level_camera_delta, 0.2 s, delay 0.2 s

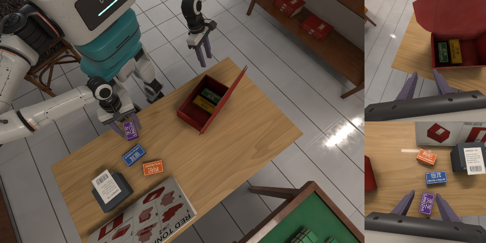R -234 719 213, 12 96 -25, -89 -1 -45, 71. L 113 696 566, 32 93 -19, -51 0 -86, 52. Base. Camera 1600, -1 94 33, 100 1 0

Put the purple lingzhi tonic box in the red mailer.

R473557513500511500500 L500500500 B500500500
